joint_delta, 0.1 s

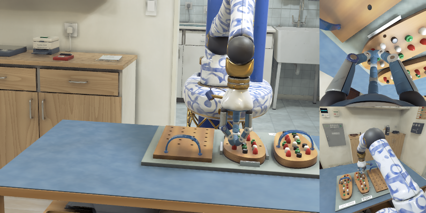R joints -13 49 -11 78 11 53 -119, 616 60 860, 2 0 -100, -48 88 -1, 0, tips 0 -5 146, 5 5 146, -5 6 147. Torso joints 516. Base. Camera 1938 19 1269, -96 -13 -24, -14 99 3

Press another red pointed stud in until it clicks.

R500496501501497506502500t500506497i492493496m507492495 T498 B500500500
